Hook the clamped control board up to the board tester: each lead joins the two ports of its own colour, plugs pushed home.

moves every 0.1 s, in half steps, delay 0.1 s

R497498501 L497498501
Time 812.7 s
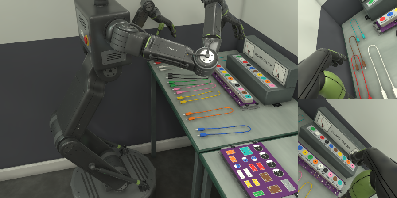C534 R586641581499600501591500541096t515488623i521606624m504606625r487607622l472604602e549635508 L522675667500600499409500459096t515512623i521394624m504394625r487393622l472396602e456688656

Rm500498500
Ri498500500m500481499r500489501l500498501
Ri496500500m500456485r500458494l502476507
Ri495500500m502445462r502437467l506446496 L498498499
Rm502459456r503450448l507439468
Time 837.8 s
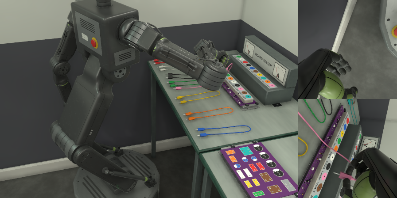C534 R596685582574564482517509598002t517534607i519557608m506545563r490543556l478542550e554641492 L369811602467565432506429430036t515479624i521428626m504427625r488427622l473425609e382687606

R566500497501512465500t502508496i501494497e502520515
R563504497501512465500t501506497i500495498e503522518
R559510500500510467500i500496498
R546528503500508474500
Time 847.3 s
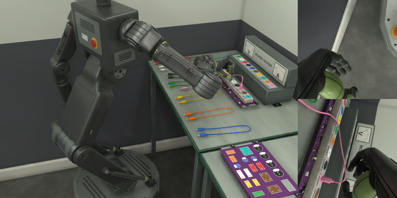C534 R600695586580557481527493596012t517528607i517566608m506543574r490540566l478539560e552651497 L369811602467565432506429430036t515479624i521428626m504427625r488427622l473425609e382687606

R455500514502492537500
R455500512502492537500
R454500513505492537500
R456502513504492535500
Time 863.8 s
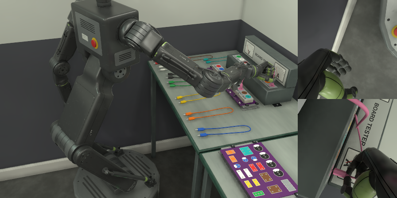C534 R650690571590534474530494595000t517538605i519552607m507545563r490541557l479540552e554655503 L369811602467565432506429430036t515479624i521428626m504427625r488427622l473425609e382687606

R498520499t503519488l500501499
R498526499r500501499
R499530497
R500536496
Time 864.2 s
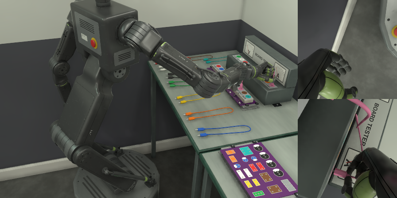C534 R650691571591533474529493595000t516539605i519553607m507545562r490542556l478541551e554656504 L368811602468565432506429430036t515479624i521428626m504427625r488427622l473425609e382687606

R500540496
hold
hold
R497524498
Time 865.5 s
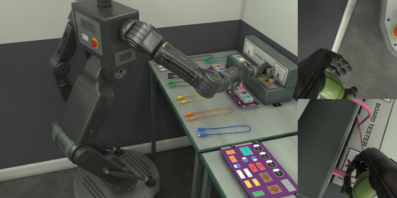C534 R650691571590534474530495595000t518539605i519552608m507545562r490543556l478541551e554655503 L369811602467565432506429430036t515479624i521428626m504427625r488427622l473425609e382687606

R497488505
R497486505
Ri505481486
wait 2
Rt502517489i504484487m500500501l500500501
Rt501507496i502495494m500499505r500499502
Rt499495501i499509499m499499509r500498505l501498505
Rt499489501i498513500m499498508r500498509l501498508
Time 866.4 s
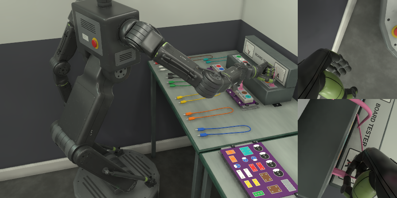C534 R650691571590534474530495595000t519538605i520553608m507544565r490542557l478541552e554655503 L369811602467565432506429430036t515479624i521428626m504427625r488427622l473425609e382687606

Rt498488501i496514500m500500507
R500496500500502500500t499492501i498507501m500501505
Rt500498500m500501502r500500502
Rm500500501
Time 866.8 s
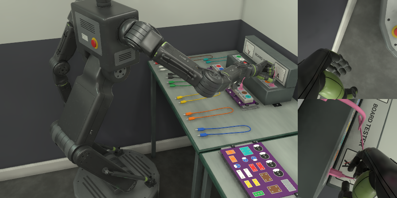C534 R650689572590534474530494595014t517527607i517567608m506544574r490540565l479539559e554655503 L369811602467565432506429430036t515479624i521428626m504427625r488427622l473425609e382687606

Ri500499500
hold
hold
hold
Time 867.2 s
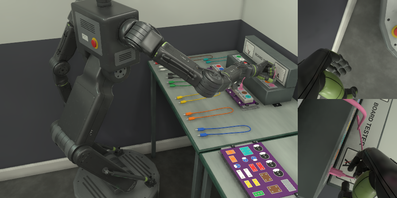C534 R650690571590534474530494595013t517527606i517566608m506543575r490540566l479539559e554655503 L369811602467565432506429430036t515479624i521428626m504427625r488427622l473425609e382687606

R495492504
R490478505
R481460507
R471446508
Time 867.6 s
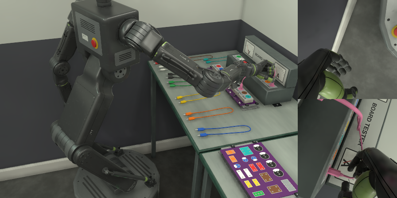C534 R649687572590534474530494595013t517527606i517566608m506543575r490540566l479539559e554653501 L369811602467565432506429430036t515479624i521428626m504427625r488427622l473425609e382687606

R451444509502498508500
R427452506503496521500
R406464502503494528500
R397478498503494533500
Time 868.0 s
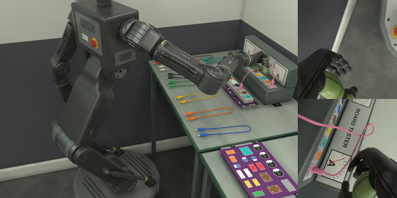C534 R636677573587543476529495596012t517527606i517566608m506543575r490540566l479539559e554644493 L369811602467565432506429430036t515479624i521428626m504427625r488427622l473425609e382687606

R392484498502492537500
R394486499504492538500
R397486501504494538500
R397488506504494538500
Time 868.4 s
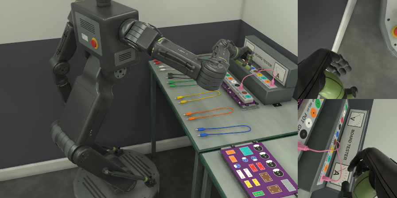C534 R613674572574565482524500597012t517527606i517566608m506543575r490540566l479539559e551634485 L369811602467565432506429430036t515479624i521428626m504427625r488427622l473425609e382687606

R399496517504492538500
R403506533504492538500e506494506
R411516547504494538500e517508522
R414518554504494538500e519526533
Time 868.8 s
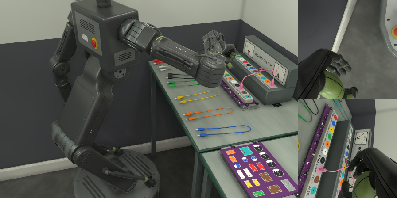C534 R590675577555583488517503598012t517527606i517566608m506543575r490540566l479539559e552632485 L368811602467565432506429430036t515479624i521428626m504427625r488427622l473425609e382687606

R412520556504492538500e520530536
R411520555504492538500
R416528551504492538500
R422544548504492538500
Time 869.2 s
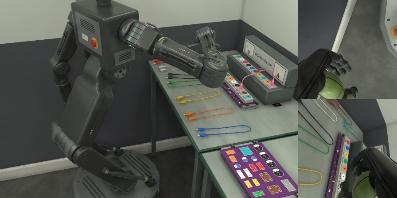C534 R570680588530595493511504599012t517527606i517566608m506543575r490540566l479539559e556639493 L369811602467565432506429430036t515479624i521428626m504427625r488427622l473425609e382687606

R427560544504494538500
R434568541504494535500
R438572539504492535500
R438574539505492537500
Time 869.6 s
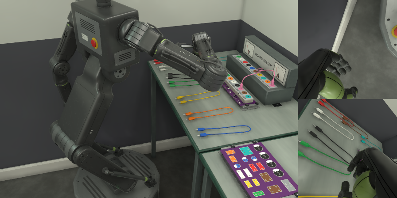C534 R554693597503600496505504600012t517527606i517566608m506543575r490540566l479539559e556648500 L369811602467565432506429430036t515479624i521428626m504427625r488427622l473425609e382687606

R441570536505494534500
R449562532504494531500
R461550525503494525500
R472538518503496518500
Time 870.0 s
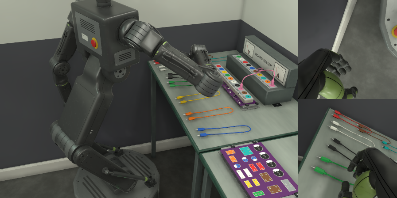C534 R542706604481598498499501600012t517527606i517566608m506543575r490540566l479539559e554656505 L369811602467565432506429430036t515479624i521428626m504427625r488427622l473425609e382687606

R484524511501498513500
R495510504
hold
hold
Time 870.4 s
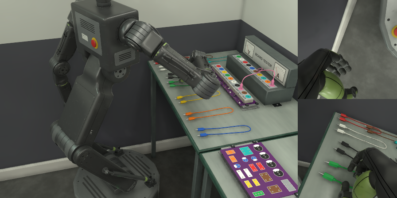C534 R537712607471596499497500600012t517527606i517566608m506543575r490540566l479539559e553660508 L369811602467565432506429430036t515479624i521428626m504427625r488427622l473425609e382687606

R488508497500502500500
R473518495
R465522492502504501500
R468524491
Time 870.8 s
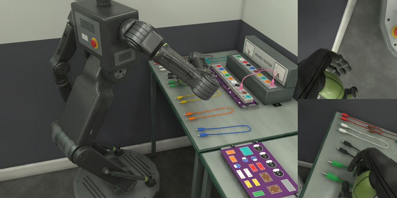C534 R533714606471596499498500600012t517527606i517566608m506543575r490540566l479539559e551662506 L369811602467565432506429430036t515479624i521428626m504427625r488427622l473425609e382687606

R478526491500502500500
R486524491
R495520492
R500516493
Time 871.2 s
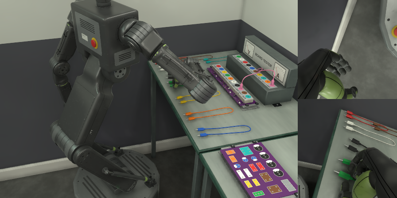C534 R529720604471596500500500600012t517527606i517566608m506543575r490540566l479539559e549663504 L369811602467565432506429430036t515479624i521428626m504427625r488427622l473425609e382687606

R501508498
hold
hold
R502502501t500504500i501495500
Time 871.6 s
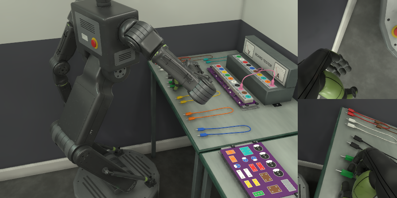C534 R529721603471596500500500600012t517527606i517566608m506543575r490540566l479539559e549664504 L369811602467565432506429430036t515479624i521428626m504427625r488427622l473425609e382687606

hold
R502504501i501495500
Rt500503501i500495500
R499506502i500495500
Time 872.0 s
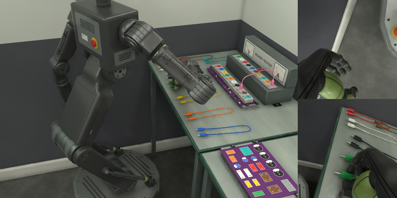C534 R529721603471596500500500600007t518530606i518562608m506543575r490540566l479539559e549664504 L368811602467565432506429430036t515479624i521428626m504427625r488427622l473425609e382687606

Rt499503500i500495500
R500506500t499501500i500499500
Rt500505498i501495497m500500499r500500499l500500499
Rt501512494i502489493m500500497r500500497l500500497
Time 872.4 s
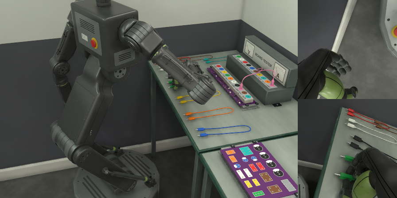C534 R529721603471596501500499600004t518532606i518558608m506543575r490540566l479539559e549664504 L368811602467565432506429430036t515479624i521428626m504427625r488427622l473425609e382687606

Rt502517491i504483489
Rm500500497r500500497l501501497
Rt502517491i504483490m500500497r500500497l501501498
Rm500500497l501501498
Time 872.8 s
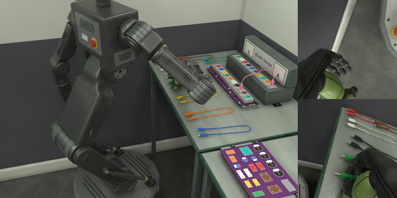C534 R529722603471596501500499600001t518534605i519557606m506543571r490540563l479540556e549664504 L369811602467565432506429430036t515479624i521428626m504427625r488427622l473425609e382687606

Rm500500497r500500497l500500498
hold
Rm500500497r500501497l500500498
hold
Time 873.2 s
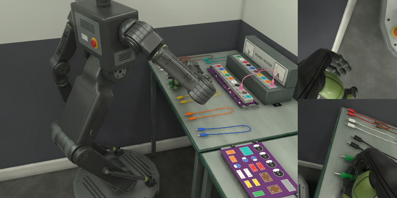C534 R529721603471596501500499600001t518534605i519557607m507543567r490540559l479540553e549664504 L368811602467565432506429430036t515479624i521428626m504427625r488427622l473425609e382687606

R502496501t502515492i503485491m500500497r500501498l500501498
R502488501t502513493i503487493m500501497r500501498
R503476502499502497500t501511494i502488493
R513458506499502490500t500508496i502491495r499501499l500501499
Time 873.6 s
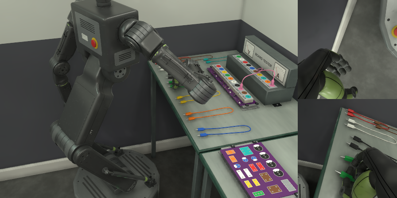C534 R529719603472596500500500600001t519535605i519557608m507544563r490542557l478541551e549663504 L369811602467565432506429430036t515479624i521428626m504427625r488427622l473425609e382687606

R526444507497502482500t499503499i500495498m500501499r499501499
R540440509494504475500
R549442512493506470500t500503498r500501499
R554450513494506465500i501495497
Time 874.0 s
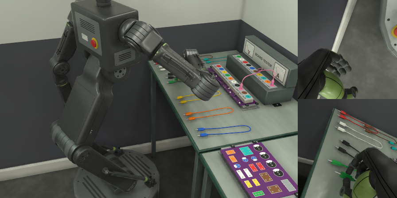C534 R538707604489599498503503600002t518534606i518557608m507545562r490542556l478542551e553659506 L368811602467565432506429430036t515479624i521428626m504427625r488427622l473425609e382687606

R554456513495506463500t501502498r500501500
R554458513495506463500
R555458514495506463500t500502499
R555460514495506463500
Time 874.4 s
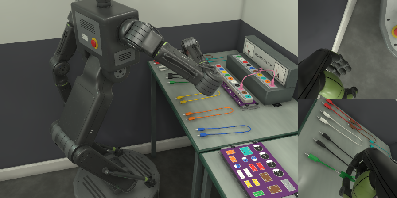C534 R549699606513599495508504600002t519534606i519557608m507545562r490543556l478542551e555657510 L369811602467565432506429430036t515479624i521428626m504427625r488427622l473425609e382687606

R555460514493506462500
R555460514492506464500
R556466512494506465500
R561474513495506463500
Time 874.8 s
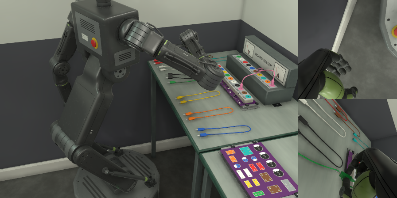C534 R564689609542590488515506599002t519534606i519557608m507545562r490543556l478542551e559655518 L369811602467565432506429430036t515479624i521428626m504427625r488427622l473425609e382687606

R562484514493506462500
R564492515493506462500
R567498514495506463500
R570500513495504463500t500503498
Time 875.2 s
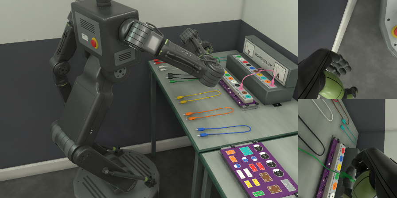C534 R577687612561577483520506598002t519534606i519557608m507545562r490543556l478542551e560655522 L369811602467565432506429430036t515479624i521428626m504427625r488427622l473425609e382687606

R570500513495504463500t500504497i501494496e503498518
R569500515493506462500t500506497i501493496
R567502514495506463500i502492495
R565504513495506463500t500507496i502491494
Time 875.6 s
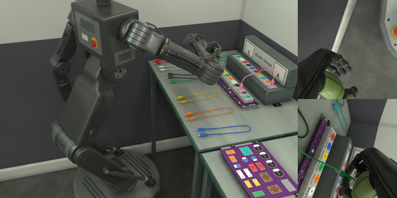C534 R595686615581554476527503596002t519534606i519557608m507545562r490543556l478542551e560656528 L369811602467565432506429430036t515479624i521428626m504427625r488427622l473425609e382687606

R559514511494504468500t500508496
R546534510496502476500t500509496i502489494
R533548507497502482500i502489494
R518546505499502487500
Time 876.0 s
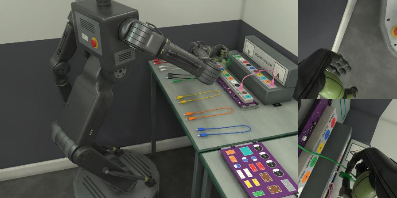C534 R606692617589537472530501595001t518534606i523556608m507545562r490543556l478542551e558660532 L369811602467565432506429430036t515479624i521428626m504427625r488427622l473425609e382687606

R510532504
Rt500506497i498493496
R501502498t501504498i499495497
hold
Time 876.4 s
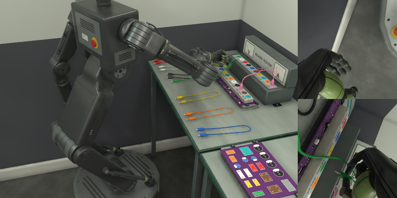C534 R607696617589534472530500595002t518534606i519556608m507545562r490543556l478542551e556662534 L369811602467565431506429430036t515479624i521428626m504427625r488427622l473425609e382687606

hold
hold
Rt500505498
R499502502498500496500t500508496i501492495m500500501l500499501
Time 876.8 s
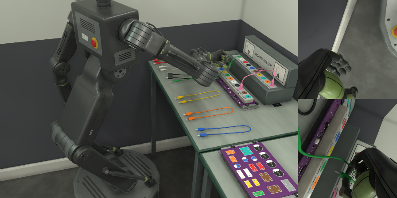C534 R607696617589535472530500595002t519534607i519556608m507545562r490543556l478542551e556662534 L369811602467565431506429430036t515479624i521428626m504427625r488427622l473425609e382687606

R499506502495500492500t500509495i501491495
R498512503494500491500t501510495
R498512503494500491500l501500500e500502512
R497512501494500494500m500500499
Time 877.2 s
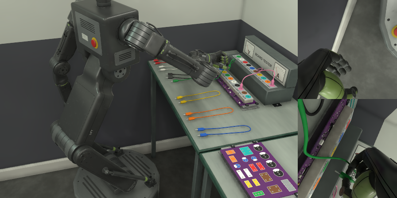C534 R607698618591528470530502595002t519534607i519556608m507545563r490543556l478541551e556663536 L369811602467565431506429430036t515479624i521428626m504427625r488427622l473425609e382687606

R500508500494500494500
R499510502494500494500
R497512501494500494500
R497512501
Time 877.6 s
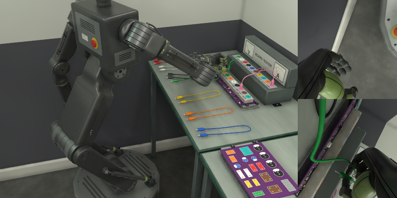C534 R606701618593522469530505595002t519534607i519556608m507545562r490543556l478541551e555664537 L369811602467565431506429430036t515479624i521428626m504427625r488427622l473425609e381687605

R500510500499500497500
R500508500
R500506500
R500506500
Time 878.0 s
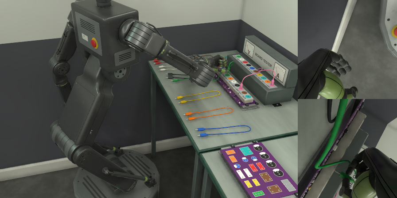C534 R606702618593521469530505595002t519534607i519556608m507545562r490543556l478541551e554665538 L369811602467565431506429430036t515479624i521428626m504427625r488427622l473425609e381687605

R500506500
R500506500
R500506500
hold
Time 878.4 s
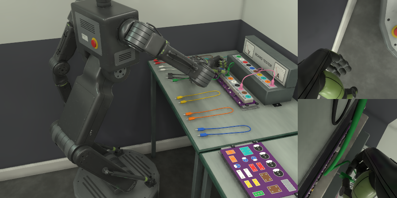C534 R606704618593521469530504595002t518534607i519556608m507545562r490543556l478541551e554665538 L369811602467565432506429430036t515479624i521428626m504427625r488427622l473425609e382687605

R497506501t500512494i502489493
Rt501514493i503487492
R500504500t501516491i503485490
Rt502517490i502483489
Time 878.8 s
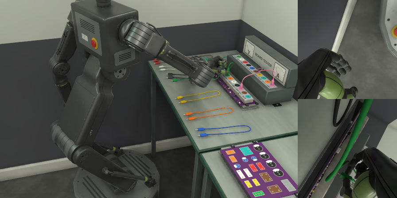C534 R606704618593521469530504595001t517534607i518556608m507545562r490543556l478541551e554666538 L369811602467565431506429430036t515479624i521428626m504427625r488427622l473425609e382687605

Rt503519489i504482488
Rt503520488i504481487
R500502500502500504500t504524484i505477482
R500504500508500514500t504526482i506476480
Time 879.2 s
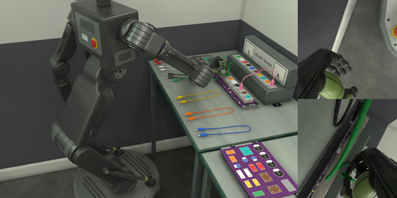C534 R606704618593522469530504595001t517534607i519556609m507545562r490543556l478541551e554666538 L369811602467565431506429430036t515479624i521428626m504427625r488427622l473425609e382687605

R500506500512500519500
R500512500509500515500t504527481i506475479
R498516499506500509500
R496518500505500503500
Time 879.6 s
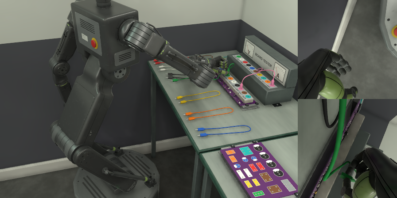C534 R606705618590533471530501595000t516535607i518556609m507545562r490543556l478541551e554665536 L369811602467565432506429430036t515479624i521428626m504427625r488427622l473425609e382687605

R496522500504500500500
R496524500504500500500
R495528497
R494530494501498503500
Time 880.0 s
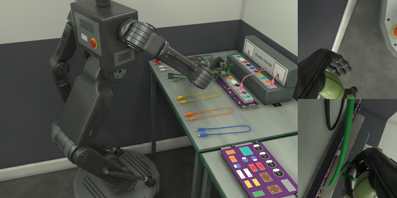C534 R606707618590533472531497595000t514536606i518557610m507545562r490543556l478541551e553667536 L368811602468565432506429430036t515479624i521428626m504427625r488427622l473425609e382687605

R495526492t507526481i507473477
hold
R496524495
hold
R496524495498500503500
R496522495
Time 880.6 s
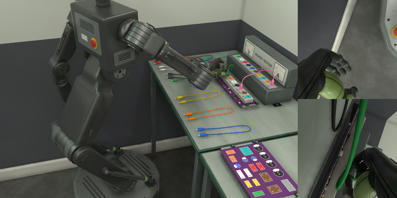C534 R606708617590533473530496595000t514537606i518557610m507545562r490543556l478541551e553667535 L368811602468565431506429430036t515479624i521428626m504427625r488427622l473425609e382687605

R497516498
R498510499495500504500
R500504500493500503500
R501498503493500503500
R502492504
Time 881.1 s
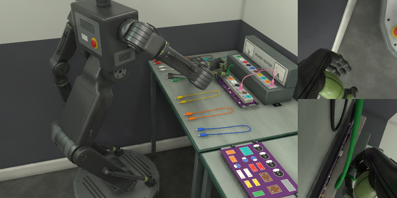C534 R606708617590534472530499595000t514537606i518557610m507545562r490543556l478541551e554666535 L369811602467565432506429430036t515479624i521428626m504427625r488427622l473425609e381687605

R504490505496500502500
R502490504
hold
hold
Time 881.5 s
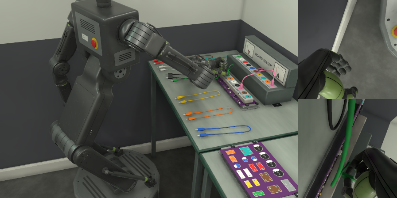C534 R606707618589534471530502595000t516536607i518557610m507545562r490543556l478541551e554666536 L369811602467565432506429430036t515479624i521428626m504427625r488427622l473425609e381687605

R500498500
hold
hold
hold
R500498500500500500500
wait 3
